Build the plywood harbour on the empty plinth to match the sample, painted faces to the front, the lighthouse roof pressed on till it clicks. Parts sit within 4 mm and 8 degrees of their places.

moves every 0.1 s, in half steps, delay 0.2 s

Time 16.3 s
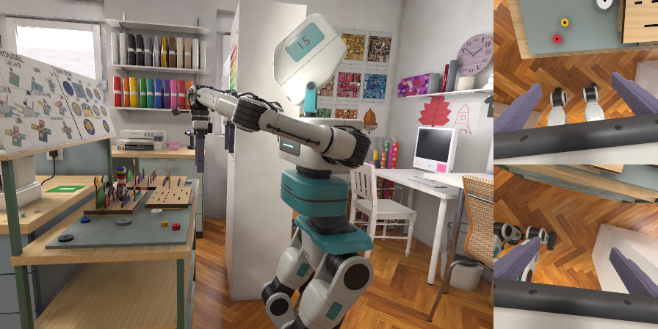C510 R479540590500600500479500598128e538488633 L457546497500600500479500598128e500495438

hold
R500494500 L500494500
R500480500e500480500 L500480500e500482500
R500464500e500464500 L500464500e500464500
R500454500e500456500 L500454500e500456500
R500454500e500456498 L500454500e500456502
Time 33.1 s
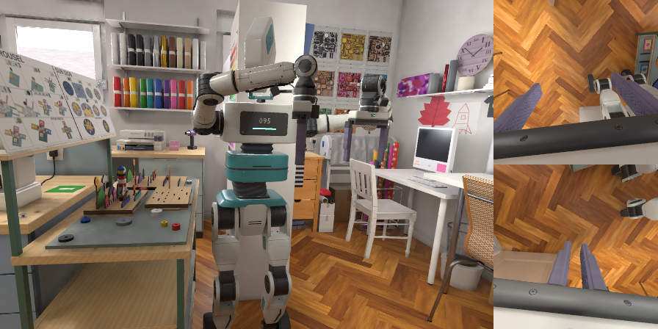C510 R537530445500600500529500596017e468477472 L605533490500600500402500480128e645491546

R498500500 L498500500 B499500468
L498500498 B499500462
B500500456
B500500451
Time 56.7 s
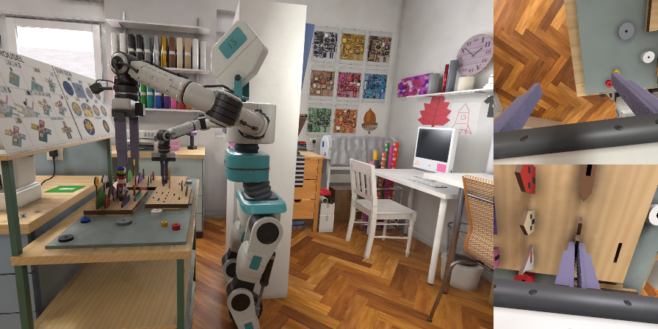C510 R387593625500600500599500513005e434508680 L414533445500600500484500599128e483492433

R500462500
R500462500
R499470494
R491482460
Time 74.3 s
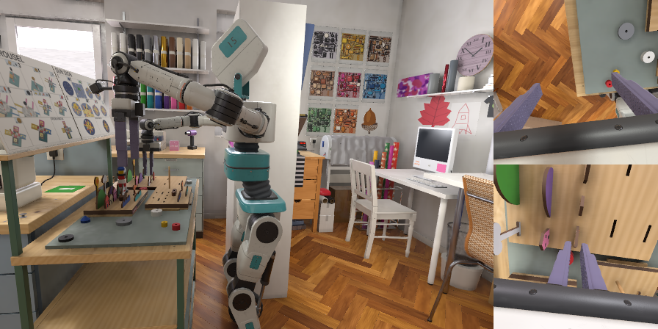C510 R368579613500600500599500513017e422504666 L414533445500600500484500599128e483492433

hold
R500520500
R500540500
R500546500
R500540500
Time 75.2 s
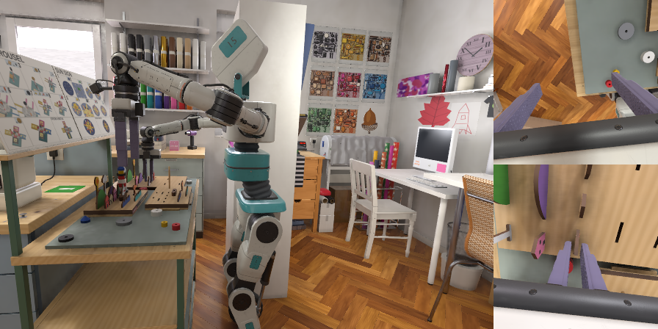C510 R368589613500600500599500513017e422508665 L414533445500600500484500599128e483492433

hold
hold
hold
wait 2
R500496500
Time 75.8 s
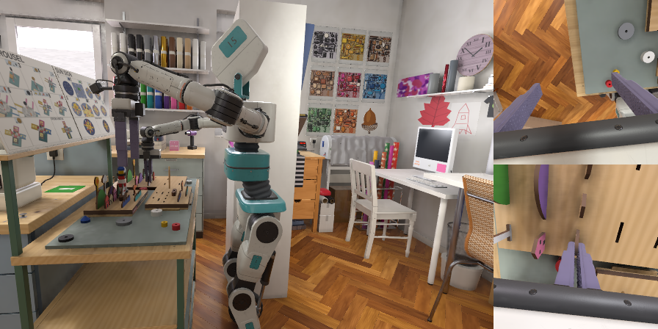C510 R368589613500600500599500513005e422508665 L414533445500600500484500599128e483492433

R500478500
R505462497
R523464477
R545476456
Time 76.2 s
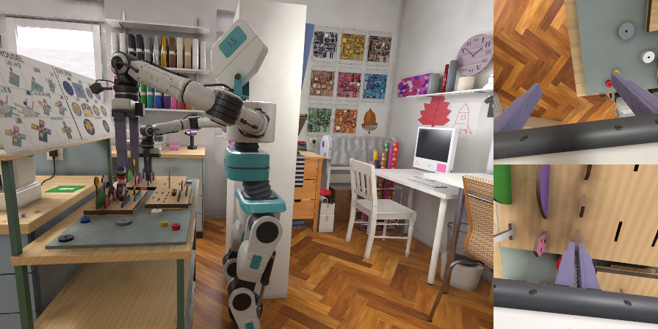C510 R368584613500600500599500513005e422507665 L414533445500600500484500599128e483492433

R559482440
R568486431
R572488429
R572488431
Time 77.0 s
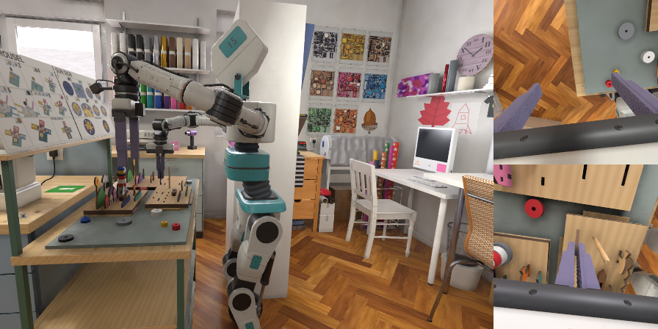C510 R396577585499600500599501513005e417503657 L414533445500600500484500599128e483492433

R570490433
R565496436
R547508454
R526516473
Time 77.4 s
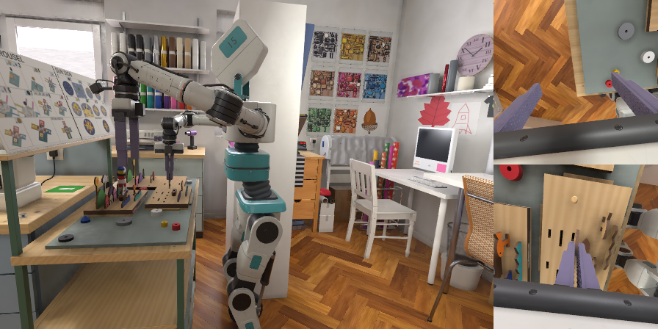C510 R411575571500600500599500513005e413503645 L414533445500600500484500599128e483492433

R512512488
hold
R500500500
hold
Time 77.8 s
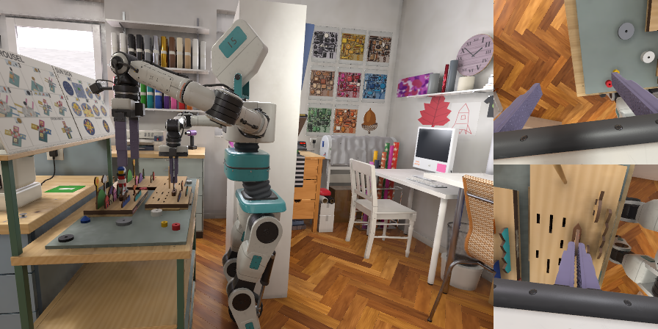C510 R415577567500600500599500513005e412505642 L414533445500600500484500599128e483492433

hold
R500506502
R500510502
R500512500
R500510500
R500508500
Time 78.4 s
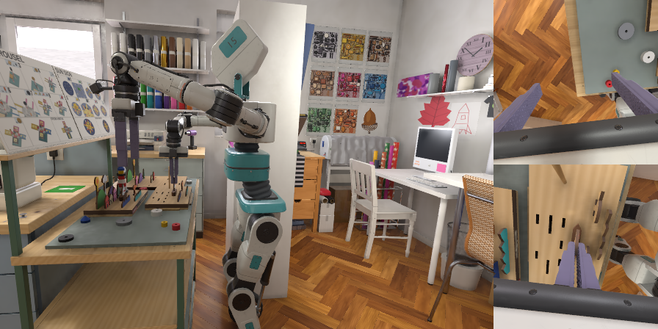C510 R415579567500600500599500513005e412505642 L414533445500600500484500599128e483492433

hold
R500500500502500500500
hold
hold
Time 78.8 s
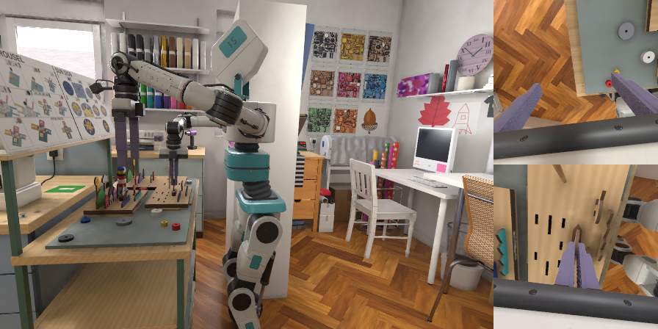C510 R415580567500600500599500513005e412506642 L414533445500600500484500599128e483492433

R500504500
R500508500
R500508500
R500506502500500500512
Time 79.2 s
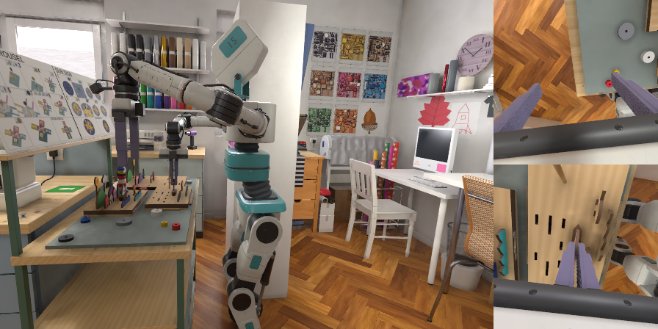C510 R415581567500600500599500513005e412506642 L414533445500600500484500599128e483492433

hold
hold
hold
R500496500
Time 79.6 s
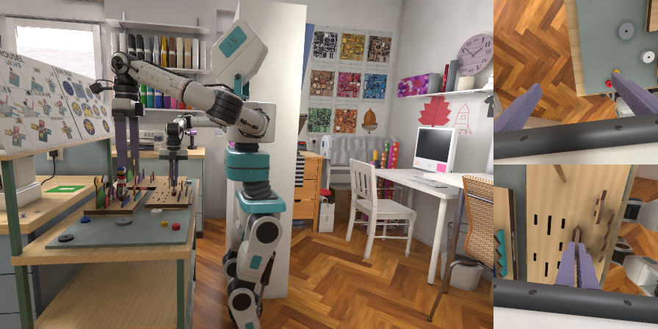C510 R415582567500600500599500513013e412507642 L414533445500600500484500599128e483492433

R500474498
R500454498
R500454500
R495464507
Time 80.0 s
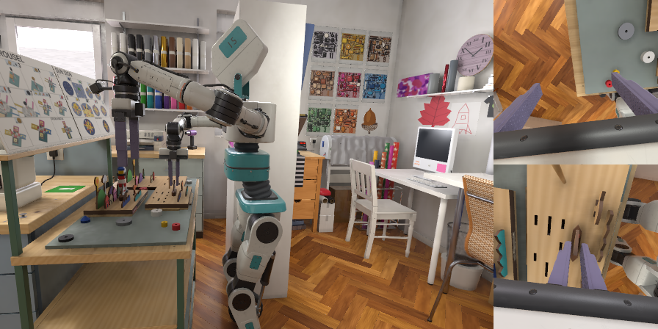C510 R415578567500600500599500513017e412504642 L414533445500600500484500599128e483492433

R477462533
R459456563
R449454578e526474574
R446458583e530478573
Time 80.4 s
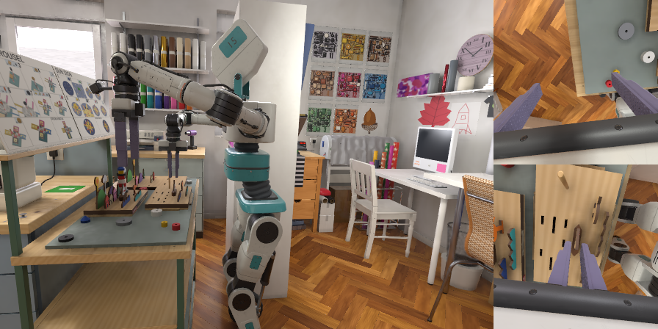C510 R412569572500600500599500513017e414500649 L414533445500600500484500599128e483492433

R443468587e533484567
R443480589e535496566
R443498591e533506555
R441516589e530512547
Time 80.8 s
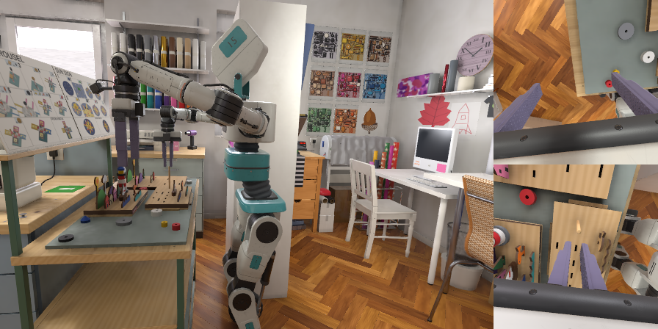C510 R400560591500600500599500514017e422497665 L414533445500600500484500599128e483492433

R441526589e530512543
R441530589
R441528589
R443530589
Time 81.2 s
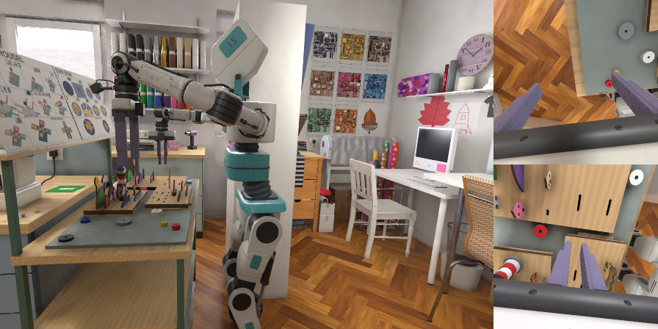C510 R387564611500600500599500514017e428500674 L414533445500600500484500599128e483493433

R443530589
R441530589
R443530587
R448532582
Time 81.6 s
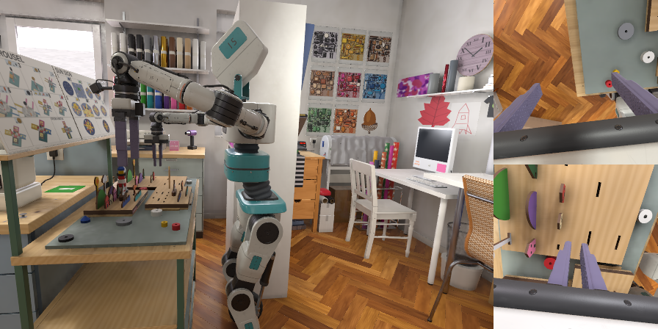C510 R374571630501600500599499514017e432503678 L414533446500600500484500599128e483492433

R459532559
R475528535
R488516514
R498506502
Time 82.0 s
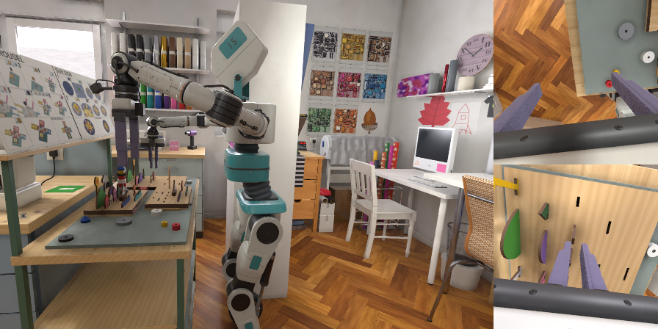C510 R364578646501600500599499513017e431506678 L414533446500600500484500599128e483492433

hold
hold
hold
hold
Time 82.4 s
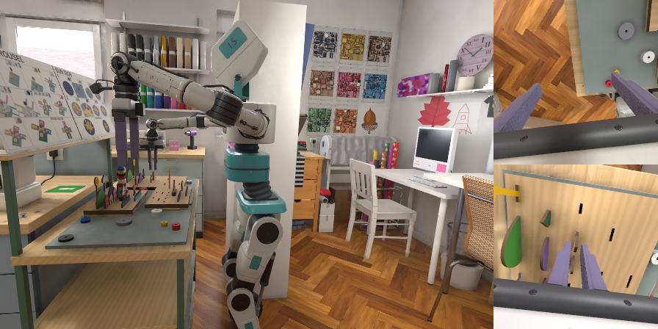C510 R363579647500600500599500514017e431506678 L414533445500600500484500599128e483492433

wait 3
R502518498
R502536498
R500542500
R500536500
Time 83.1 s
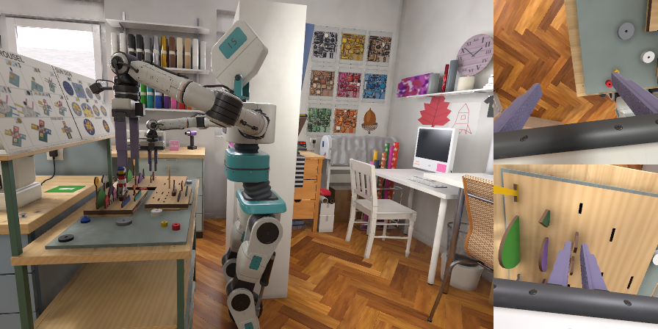C510 R364583646500600500599500513017e431507678 L414533445500600500484500599128e483492433

R500522500
hold
hold
R500500500500500500483
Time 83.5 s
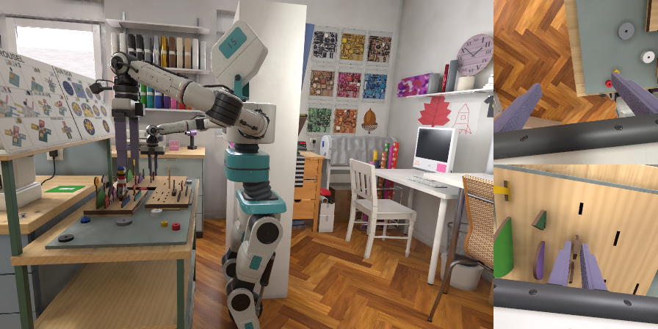C510 R364588646500600500599500514017e431509677 L414533445500600500484500599128e483492433

hold
hold
hold
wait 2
R500496500
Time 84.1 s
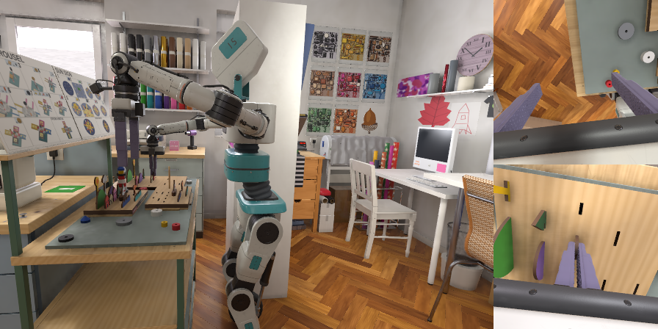C510 R364588646500600500599500513005e431509677 L414533445500600500484500599128e483492433

R500472500
R500446498
R506428487
R514424472
R526440447
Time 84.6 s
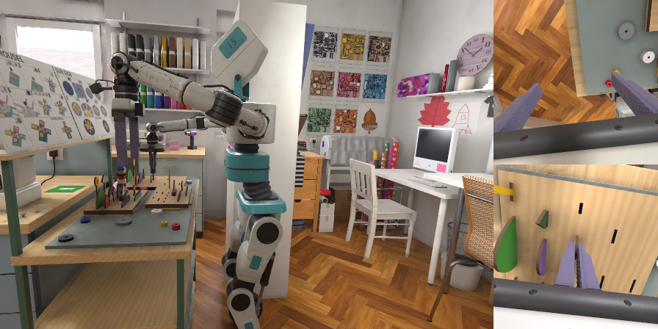C510 R364580646500600500599500513005e432506678 L414533445500600500484500599128e483492433

R537462424
R542486413
R543500409
R545508407e479496475
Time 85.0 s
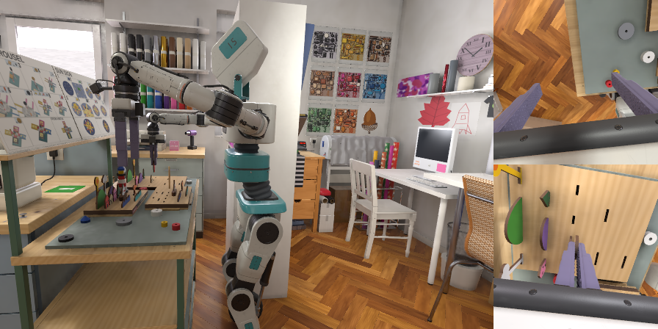C510 R370569633499600501599501513005e430503677 L414533445500600500484500599128e483492433

R543510407e478498473
R543508407e474500466
R543508407e471502460
R543508409e472504458
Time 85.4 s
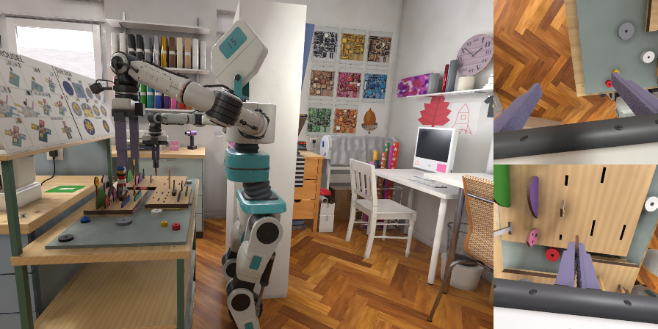C510 R380570612500600501599500513005e425503670 L414533445500600500484500599128e483492433

R543508409e470504451
R541508407e470502443
R542508405e470504439
R540508405e471506431
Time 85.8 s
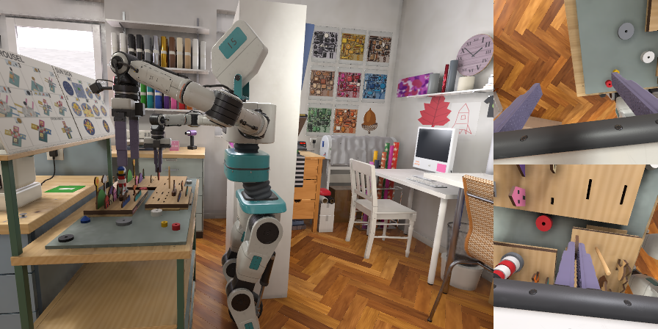C510 R389572592500600501599500513005e418503659 L414533446500600500484500599128e483492433

R538508404e474502424
R539510407
R539508407
R537508406
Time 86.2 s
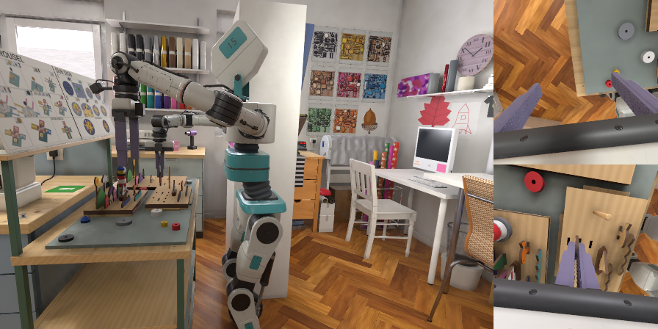C510 R398574571500600501599500513005e412504642 L414533445500600500484500599128e483492433

R538508404
R537510406
R534514416
R524520441
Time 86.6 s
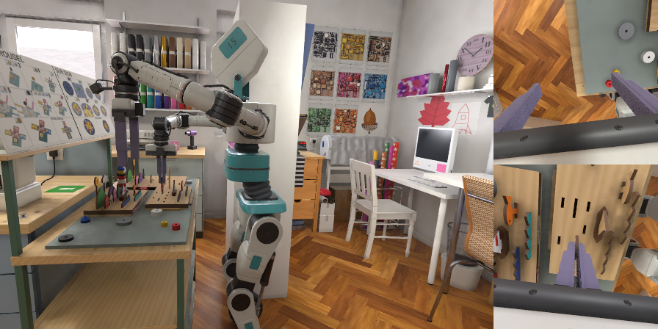C510 R407576550500600501599499513005e410505622 L414533445500600500484500599128e483492433

R515522466
R506514485
hold
hold
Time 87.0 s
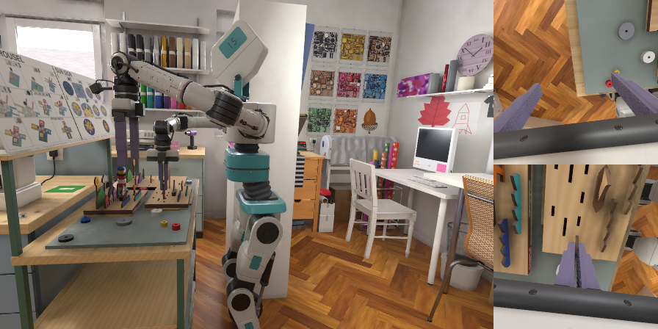C510 R411580539500600501599500514005e411508613 L414533445500600500484500599128e483492433

hold
hold
R500506500
R500512500
R500514500
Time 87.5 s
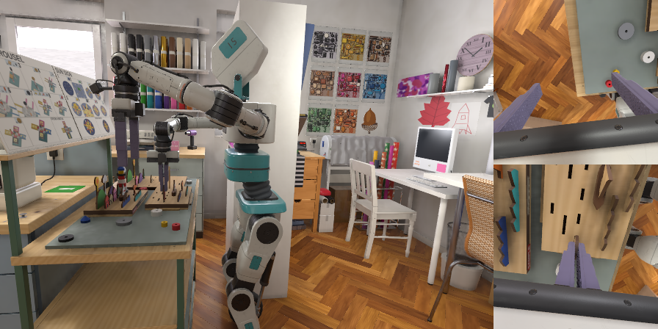C510 R411580538500600500599500513005e411508613 L414533445500600500484500599128e483492433

R500512500
hold
R500502500
hold
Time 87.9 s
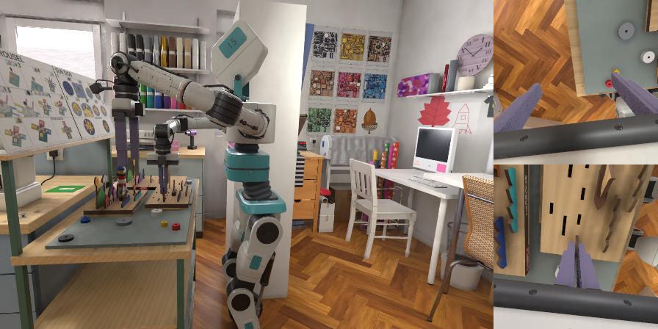C510 R411583538500600500599500513005e411509613 L414533445500600500484500599128e483492433

hold
R500510500
R500518500
R500516500
R500508500500500500512
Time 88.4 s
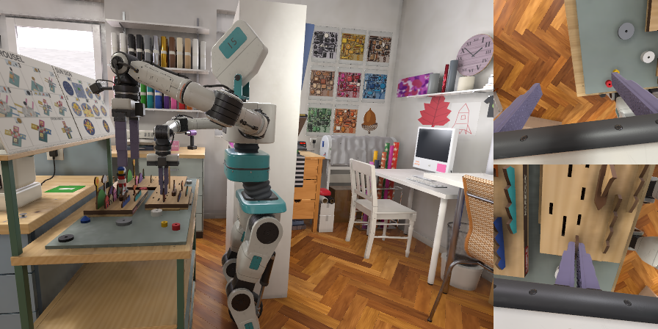C510 R411585538500600500599500513005e411510613 L414533445500600500484500599128e483492433

hold
hold
hold
hold
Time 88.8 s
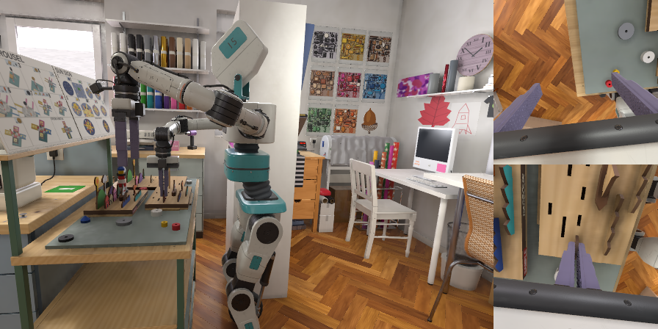C510 R411586538500600500599500513010e412511613 L414533445500600500484500599128e483492433

hold
R500496500
R500478500
R500458500
R500458500
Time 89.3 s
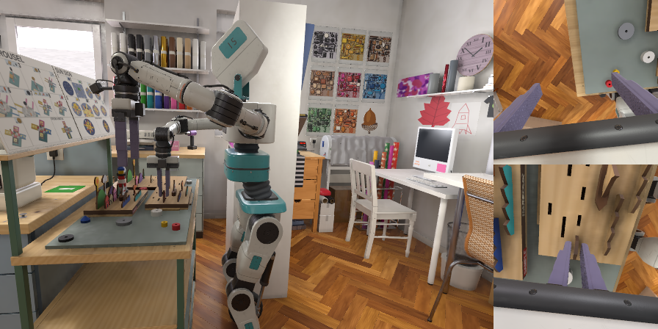C510 R411585538500600501599500513017e411510613 L414533445500600500484500599128e483492433

R497468506
R483480534
R466488568
R458496587
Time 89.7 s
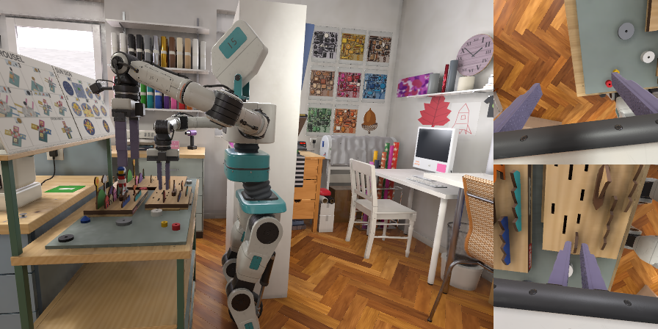C510 R411577539500600500599500514017e411506616 L414533445500600500484500599128e483492433

R455500591
R455502593
R455504593
R455504593
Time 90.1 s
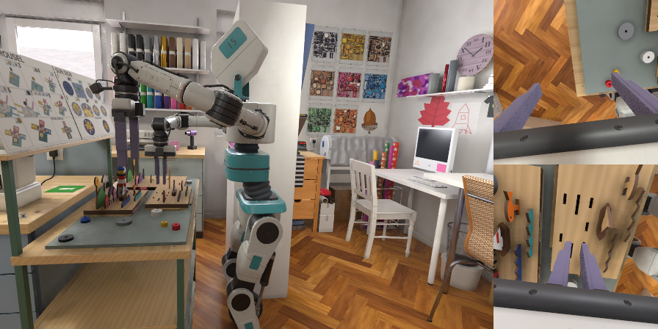C510 R401576558500600500599500513017e411505635 L414533446500600500484500599128e483492433

R457502593
R455502593500500500500
R455502591
R455502591
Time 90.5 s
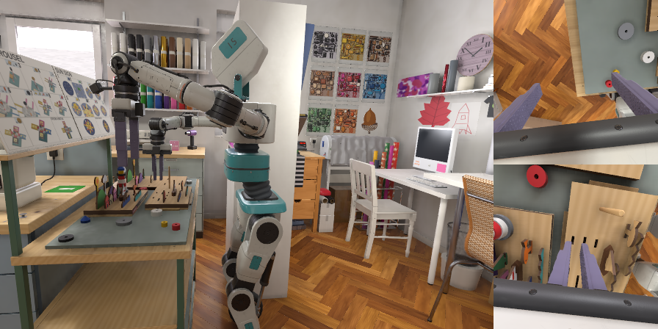C510 R391577579500600500599500514017e415506652 L414533445500600500484500599128e483492433

R455502591
R455502593e526492548
R455502593
R453502592
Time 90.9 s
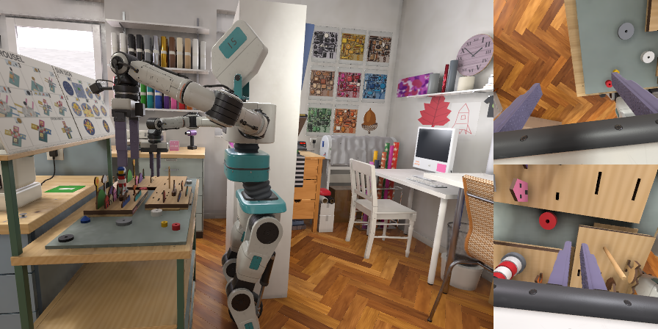C510 R381577599500600499599500514017e421505665 L414533445500600500484500599128e483492433

R455502591
R455504589
R458508583
R469514562
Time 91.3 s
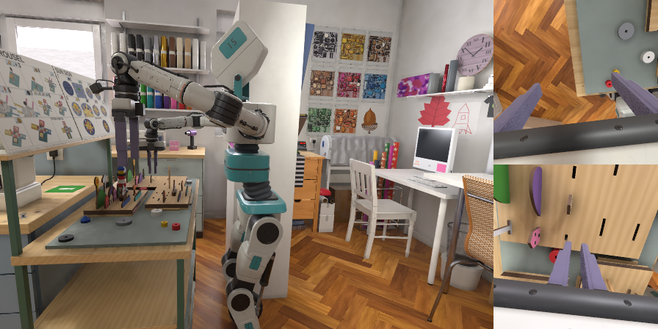C510 R371578620500600499599500514017e426506672 L414533446500600500484500599128e483493433

R483518538
R494514517
hold
hold
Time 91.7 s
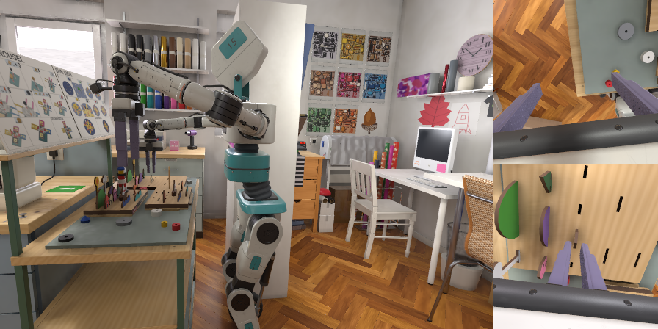C510 R366581631500600500599500514017e428507674 L414533446500600500484500599128e483493433

hold
R498514500
R498528500
R500534500
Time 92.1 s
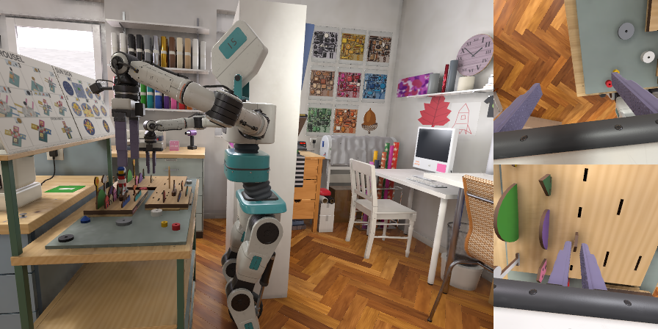C510 R366581632500600500599500514017e428507674 L414533445500600500484500599128e483493433

R500528498
R500516498
hold
hold
